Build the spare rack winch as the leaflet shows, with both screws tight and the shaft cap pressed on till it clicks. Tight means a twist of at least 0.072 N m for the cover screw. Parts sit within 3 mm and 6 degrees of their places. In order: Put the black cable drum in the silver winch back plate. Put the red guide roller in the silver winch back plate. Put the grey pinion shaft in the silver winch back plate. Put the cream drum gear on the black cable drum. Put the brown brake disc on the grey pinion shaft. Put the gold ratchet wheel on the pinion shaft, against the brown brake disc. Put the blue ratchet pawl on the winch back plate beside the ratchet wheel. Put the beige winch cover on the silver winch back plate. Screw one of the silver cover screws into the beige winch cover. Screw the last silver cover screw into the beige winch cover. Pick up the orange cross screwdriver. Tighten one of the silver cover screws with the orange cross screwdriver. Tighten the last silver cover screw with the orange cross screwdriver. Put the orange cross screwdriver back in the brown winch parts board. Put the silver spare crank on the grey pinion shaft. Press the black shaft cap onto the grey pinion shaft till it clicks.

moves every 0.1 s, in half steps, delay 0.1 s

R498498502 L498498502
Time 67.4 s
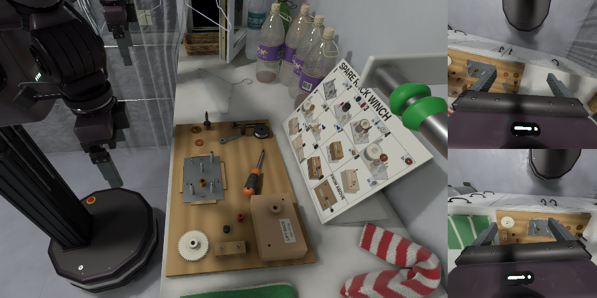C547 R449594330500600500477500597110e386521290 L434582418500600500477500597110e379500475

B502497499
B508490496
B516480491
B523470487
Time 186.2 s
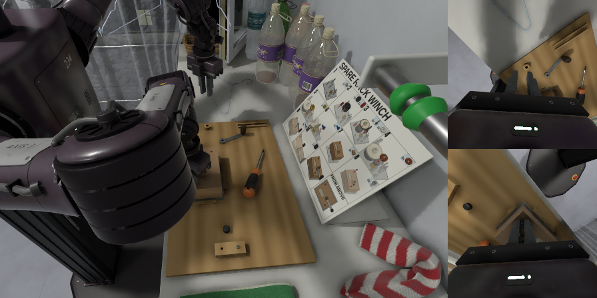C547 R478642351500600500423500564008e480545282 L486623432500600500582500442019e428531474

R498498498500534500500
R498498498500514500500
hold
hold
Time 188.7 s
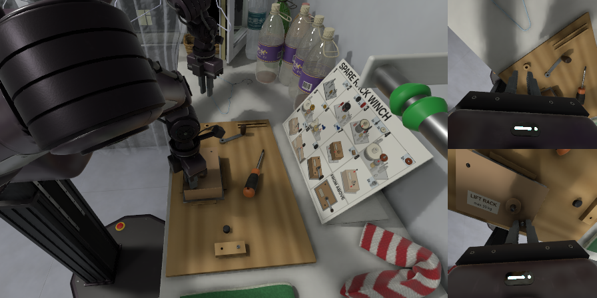C547 R478642351500600500564500423015e473526291 L486623432500600500582500442019e428531474

R498500500500384498500
R496500499500384500500
R498498498500386500500
R500498498500394500500e495494505
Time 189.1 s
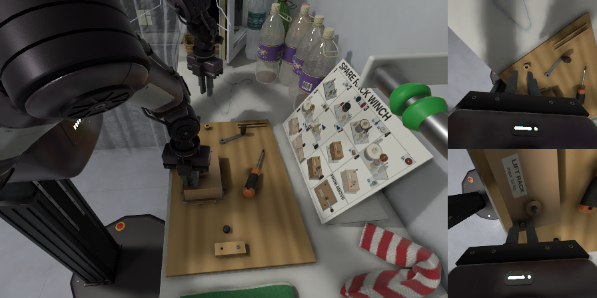C547 R478642351500600500600500502015e470521295 L486623432500600500582500442019e428531474

R498500498500408500485
R498500498502436500500
R498498498500468500500
R496498499500496500500
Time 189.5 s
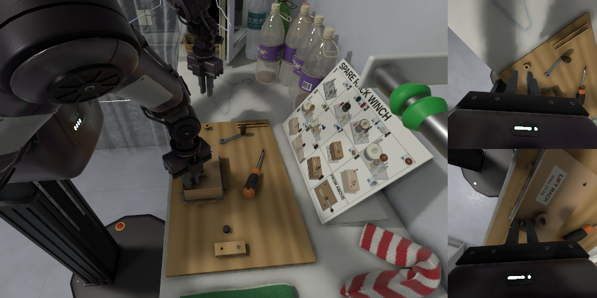C547 R478642351500600500576500565015e469519296 L486623432500600500582500442019e428531474

R498498500500518500500
R498498500502552500500
R498498500500582500500
R498498500500602500500e516522485
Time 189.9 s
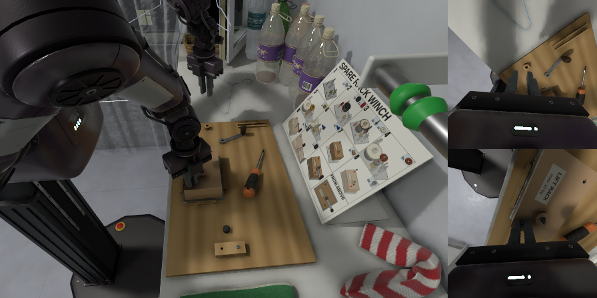C547 R478642351500600500585500552008e470520295 L486623432500600500581500442019e428531474

R498498500500612500500
R498498500500616500500
R498498500502616500500e512524482
R498498500502616500500
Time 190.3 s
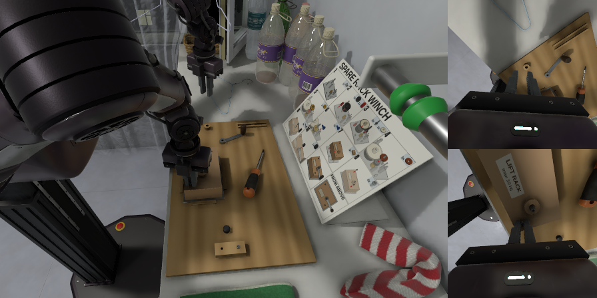C547 R478642351500600500596500472008e473526291 L486623432500600500582500442019e428531474

R498498498500616500500
R498498498500616500500
R498498498500616500500e509524488
R498498498500616500500
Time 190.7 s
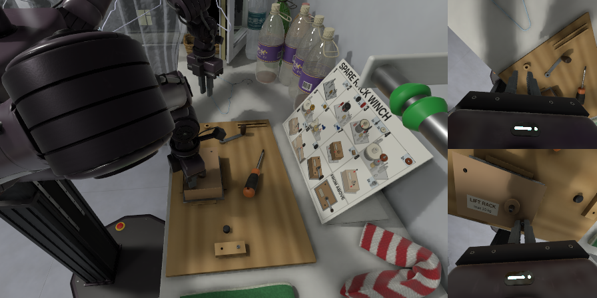C547 R478642351500600500538500408008e476532287 L486623432500600500582500442019e428531474

R498498498500616500500
R498498498500614500500e508520490
R498498498500614500500
R498498498500616500500
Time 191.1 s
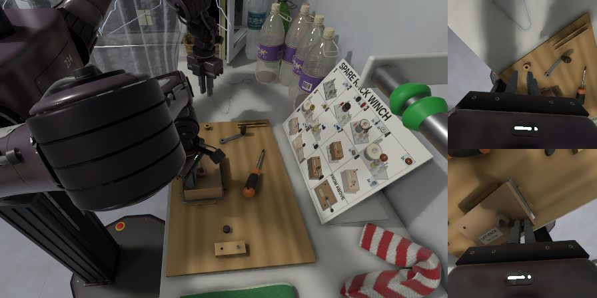C547 R478642351500600500452500412008e478537285 L486623432500600500582500442019e428531474

R498498498500616500500e508524492
R499498496500616500500
R499498496500616500500e506520493
R499498496500616500500
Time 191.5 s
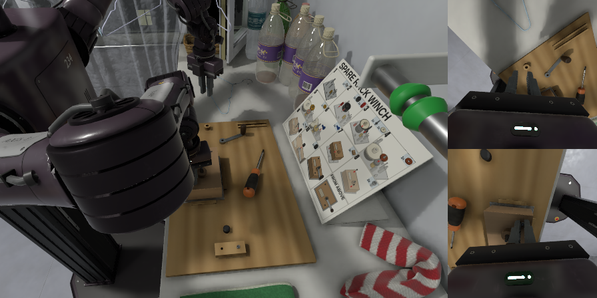C547 R478642351500600500402500482007e479542283 L486623432500600500582500442019e428531474

R499498496500614502500e503512497
R498498498500606502500e499494504
R498498498500594500514
R497498497500564500507e500502500
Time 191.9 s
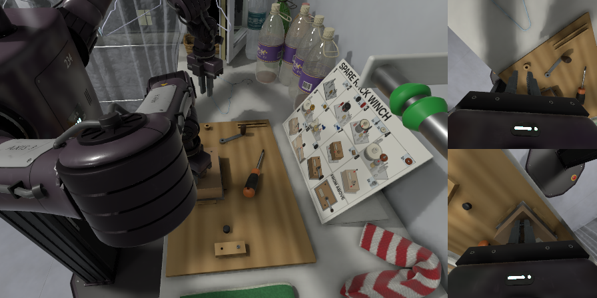C547 R478642351499600500423499563007e480544282 L486623432500600500582500442019e428531474

R497498497500532500500
R497498497500504500500
R498498498500482500500
R498498498500448500500
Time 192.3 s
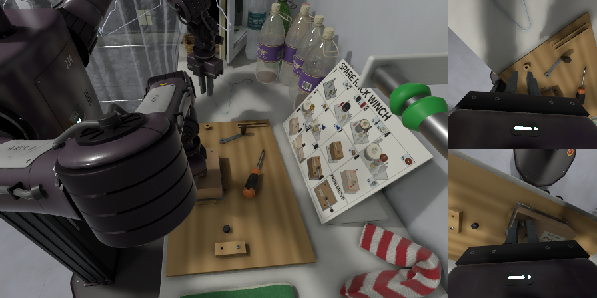C547 R478642351500600500445500583014e480544282 L486623432500600500581500442019e428531474

R498500500500416500500
R498500500500398500500e496478509
R498498498500390498500
R497498497500386498500
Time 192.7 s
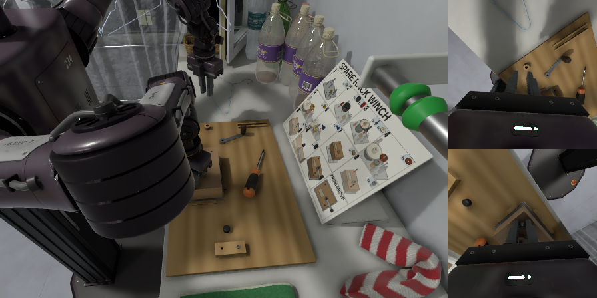C547 R478642351499600500408499540014e479541283 L486623432500600500582500442019e428531474

R497500497500384500500e494476511
R498498498500384500500
R498498498500384500500
R498500500500384500500e493478513
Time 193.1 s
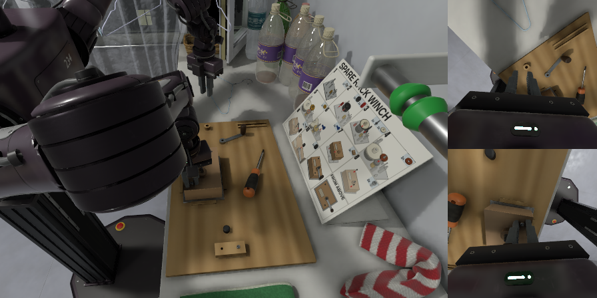C547 R478641351500600500411500454014e478536285 L486623432500600500582500442019e428531474

R498498500502384500500
R498498498500384498500e489474512
R498498498500384498500
R497498497500384500500e488474516
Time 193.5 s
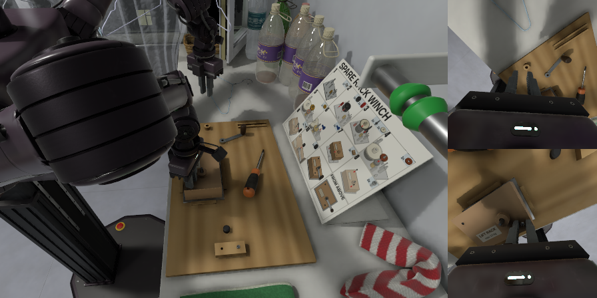C547 R478642351500600500480500402014e475531288 L486623432500600500582500442019e428531474

R498500498500384500500
R498500498500384500500e488476518
R498498498502386500500
R498498498502386500500e486474517
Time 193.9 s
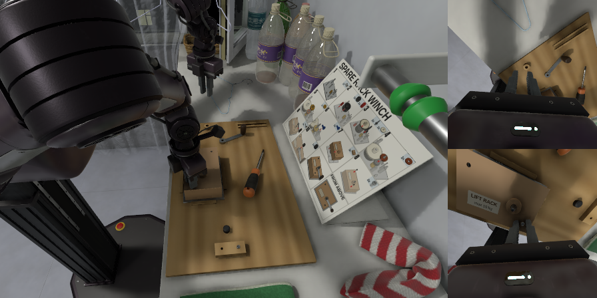C547 R478642351500600500564500423014e473525292 L486623432500600500582500442019e428531474

R498498498500384498500
R498498500500384498500
R498500500500386500500e497496505
R498500498500392500500
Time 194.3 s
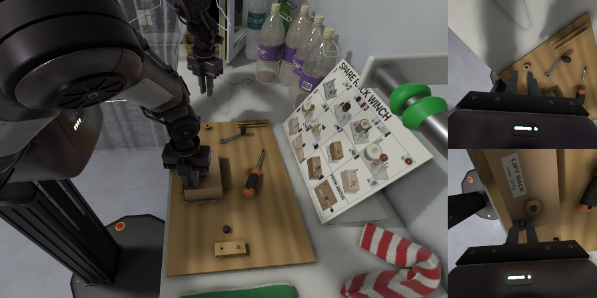C547 R478641351500600500600500502014e469520296 L486623432500600500582500442019e428531474

R498498498500406500486e505506495
R498498498500436500500
R498500498500468500500
R498500498500486500500
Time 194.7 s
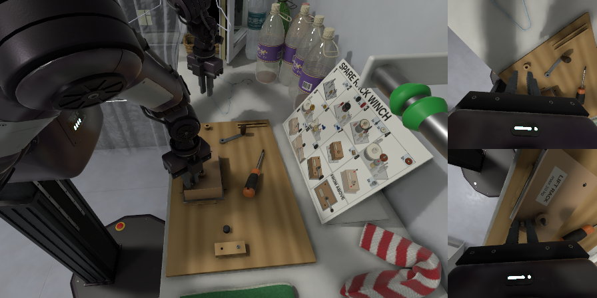C547 R478642351500600500576500565014e470520295 L486623432500600500581500442019e428531474

hold
hold
hold
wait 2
R498498498500510500500
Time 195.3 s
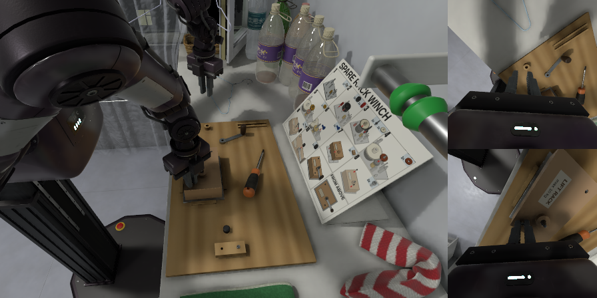C547 R478642351500600500572500569008e469520296 L486623432500600500582500442019e428531474

R498498498500524500500
R498498498500552500500
R498498498500582500500
R498498500500602500500
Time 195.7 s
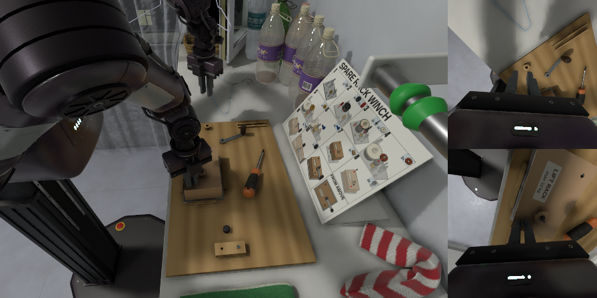C547 R478642351500600500590500544008e470521294 L486623432500600500582500442019e428531474

R498498500500612500500
R498498500502614498500e512524482
R498498500502616498500
R498498500500616500500
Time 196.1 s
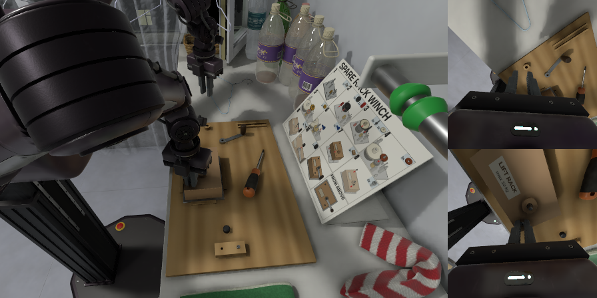C547 R478642351500600500592500462008e474527290 L486623432500600500581500442019e428531474

R498498500500616500500e513524488
R498498498500616500500
R498498498500614500500
R498498498500616500500e508524490
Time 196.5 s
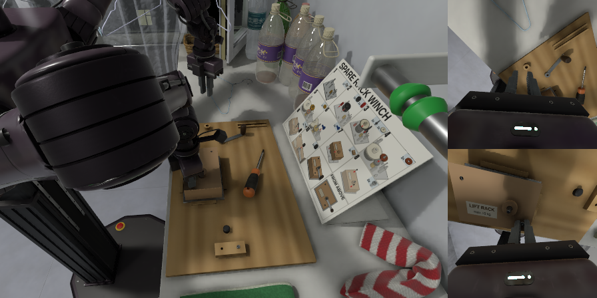C547 R478642351500600500528500404008e476533287 L486623432500600500582500442019e428531474

R498498498500616500500
R498498498500616500500e506520489
R498498498500616500500
R498498498500616500500
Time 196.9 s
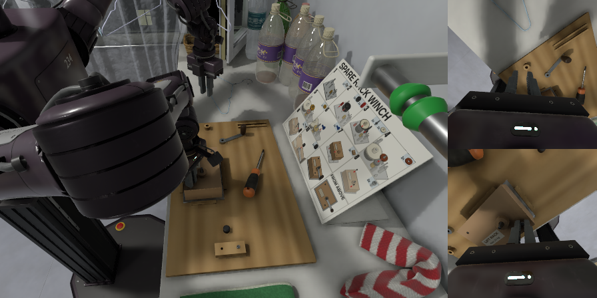C547 R478642351500600500442500418008e478538284 L486623432500600500582500442019e428531474

R499498496500616500500e506522493
R499498496500614500500
R499498496500616500500
R499498496500616502500e502508498
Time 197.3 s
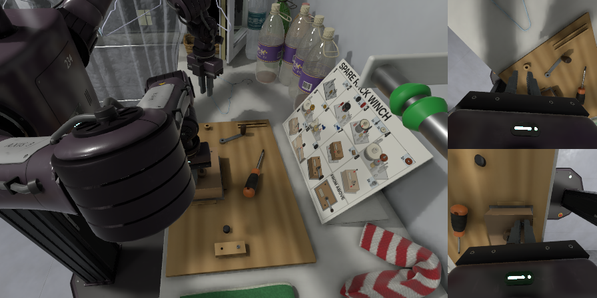C547 R478642351500600500400500493008e479543282 L486623432500600500582500442019e428531474

R499498496500614502500e499490504
R498498498500606500500
R498498498500594500514e502510498
R498498498500564500507
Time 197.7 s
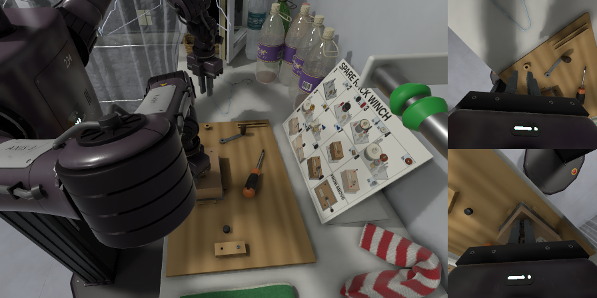C547 R478642351500600500428500570008e480545282 L486623432500600500581500442019e428531474

R498498498500532500500
R498498498500504500500
R497500497500482500500
R496500499500448500500
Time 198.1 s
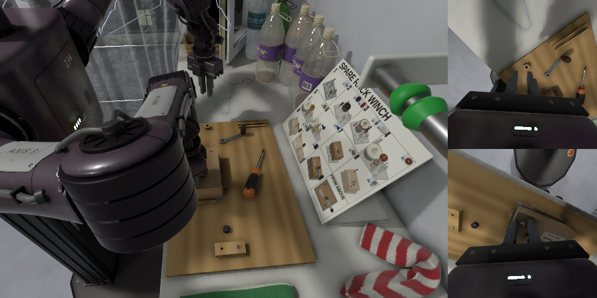C547 R478641351500600500443500582018e480546282 L486623432500600500581500442019e428531474

R496498499500416500500
R498498500500398498500e494478507
R498500498500388498500
R498498498500386500500e494476509
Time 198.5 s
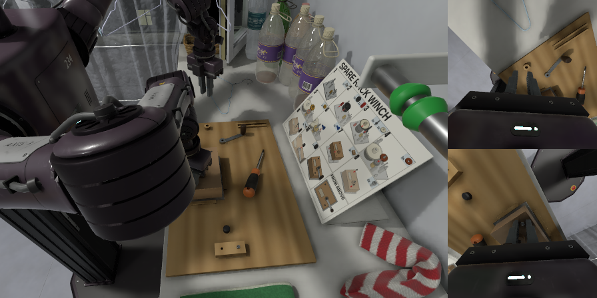C547 R478642351500600500405500530015e479543283 L486623432500600500582500442019e428531474

R498498498500384500500
R498500498500384500500
R496500499500384500500e494476511
R498498498500384498500
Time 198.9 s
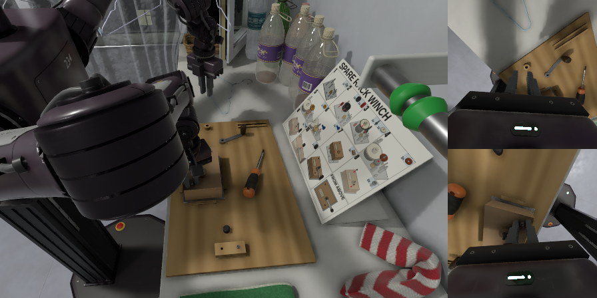C547 R478642351499600500417500444015e478538284 L486623432500600500582500442019e428531474

R498498498500384498500e492476510
R496498499500384500500
R498498498500386500500e491476514
R498500498500386500500
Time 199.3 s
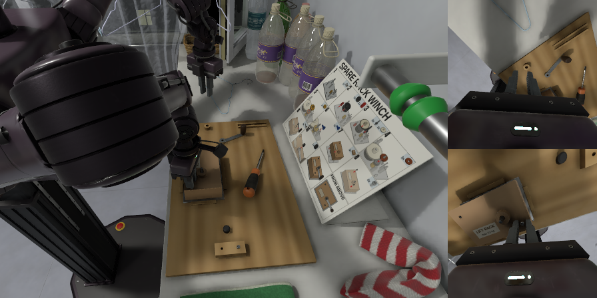C547 R478641351500600500491500400015e476532287 L486623432500600500582500442019e428531474

R498500498500384500500e490478516
R498498498502384500500
R498498500502384500500e486474515
R498498500500384498500
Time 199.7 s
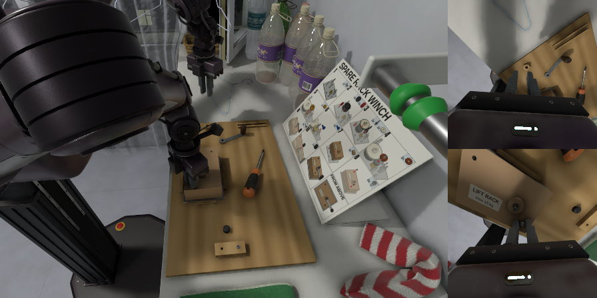C547 R478642351499600500572501431015e474527290 L486623432500600500582500442019e428531474

R498498498500384498500
R498498498500386500500e486476519
R498500498500386500500
R498500498500392500500e496494507
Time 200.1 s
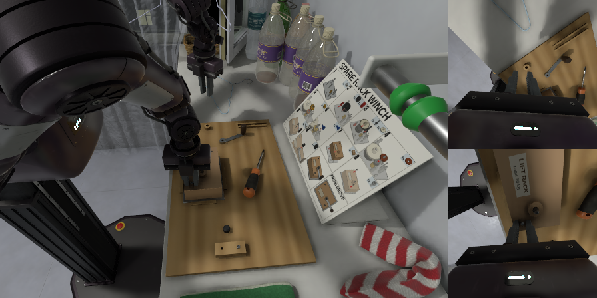C547 R478642351500600500599500513015e470521295 L486623432500600500582500442019e428531474

R498498498500406500485
R498498498502438500500
R497498497500468500500
R496500499500494500500
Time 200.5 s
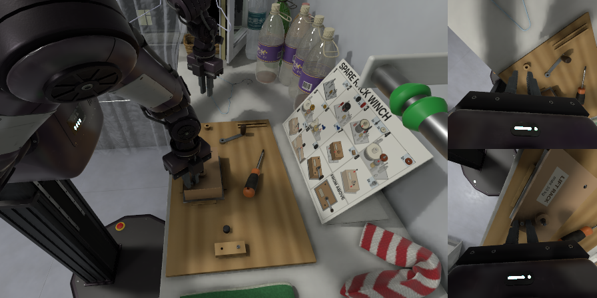C547 R478641351500600500575500566011e469519296 L486623432500600500582500442019e428531474

R496500499500518500500
R498498498500554500500
R498498498500584500500
R498498498500602500500
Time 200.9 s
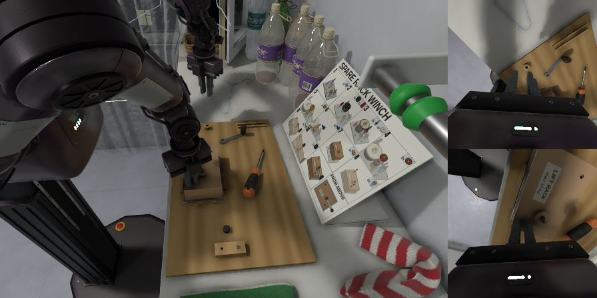C547 R478642351500600500590500544008e470520296 L486623432500600500582500442019e428531474

R498498500502610500500
R498498500502614500500e514526483
R498498500500616500500
R498498500500616500500
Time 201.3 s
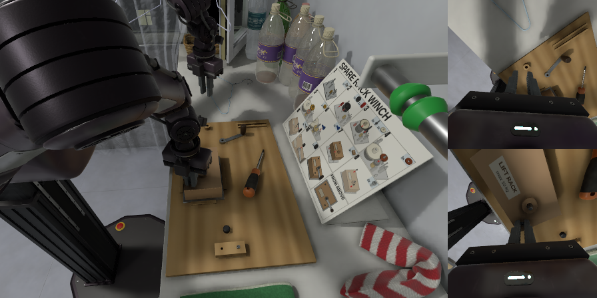C547 R478642351499600500592501462008e473526291 L486623432500600500581500442019e428531474

R498498500500616500500e513526487
R500500500500616500500
R500500498500616500500
R500498498500616498500e509522488
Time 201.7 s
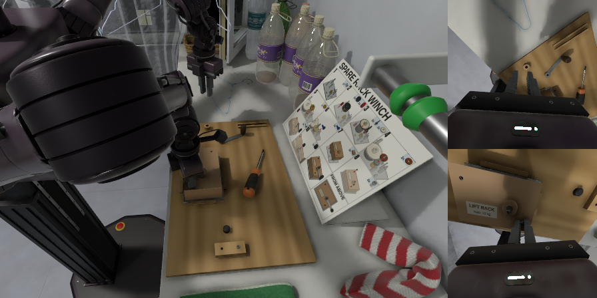C547 R478642351499600500528500404008e476532288 L486623432500600500582500442019e428531474

R500498498500616500500
R498498498500614500500
R498498498500616500500e506522493
R498498498500616500500
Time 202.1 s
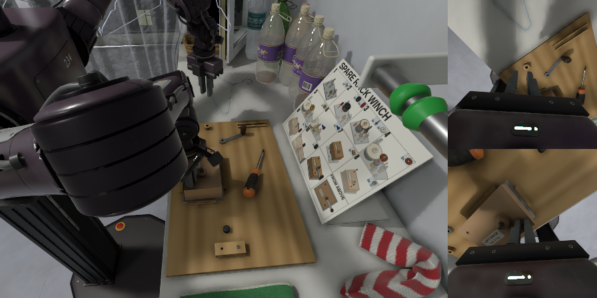C547 R478642351500600500443500418008e478537285 L486623432500600500582500442019e428531474

R498498498500616500500
R498498498500616500500e507522495
R499500496500616500500
R499500496500616502500e505520495
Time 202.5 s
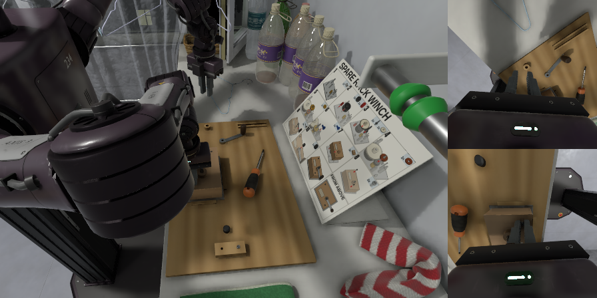C547 R478641351500600501400500494008e479542283 L486623432500600500582500442019e428531474

R498500498500614502500e502506500
R498498498500606500500e499494504
R498498498500594500500
R498498498500564500500
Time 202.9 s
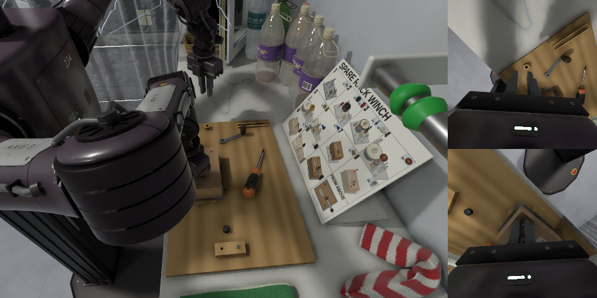C547 R478642351500600500429500570008e480544282 L486623432500600500581500442019e428531474

R500498498500534500500
R500498498500514498500
hold
hold
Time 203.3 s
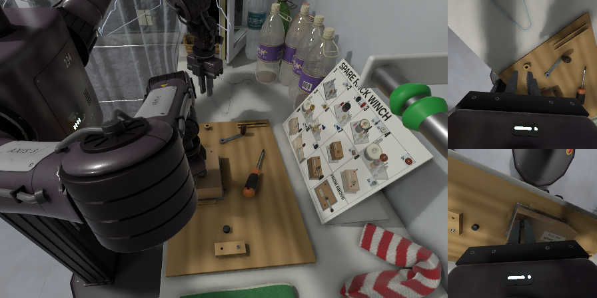C547 R478642351500600500448500585008e480546282 L486623432500600500582500442019e428531474

R500498498500498500514
R500498498500498500507
hold
hold
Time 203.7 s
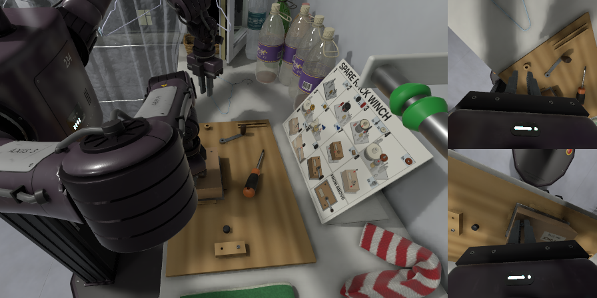C547 R478642351499600500448499585008e480546282 L486623432500600500582500442019e429531474

hold
hold
R496496499
R496488499e496486499
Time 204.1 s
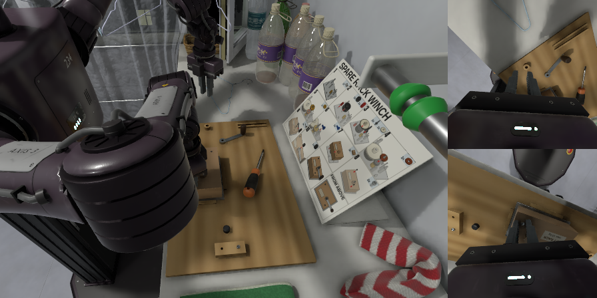C547 R478642351500600500447500585015e480546282 L486623432500600500582500442019e429531474

R497480497500500500505
R499478496500498500500
R501480494500494500500
R510490484500478500500
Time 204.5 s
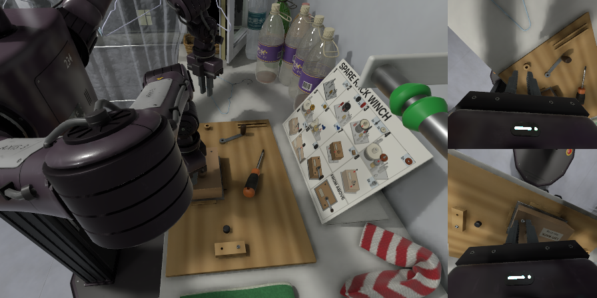C547 R478638351500600500446500584015e479543281 L486623432500600500582500442019e428531474

R519500471500460500500
R530506457500438500500
R538510447500422498500e483494466
R541512442500414498500e479490463
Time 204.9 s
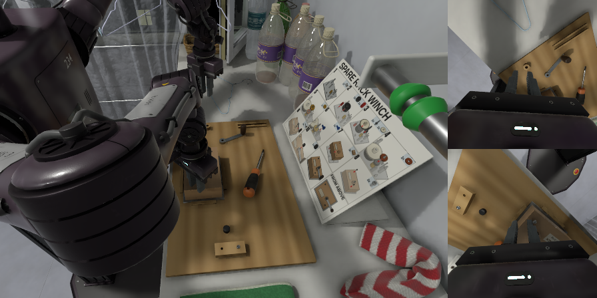C547 R484638344500600500419500558020e477542276 L486623432500600500582500442019e428531474

R542510440500410500500e481492467
R544510440500410500500e482494469
R544512440500410498500e483494476
R544512440500408498500
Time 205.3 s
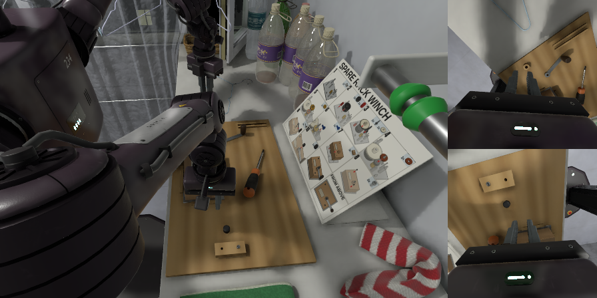C547 R494641330500600500400500494020e472540268 L486623432500600500582500442019e428531474

R543510442500410500500e488512471
R543510442498412500500e493524474
R539510443498416498500e493524476
R533508454500428498500
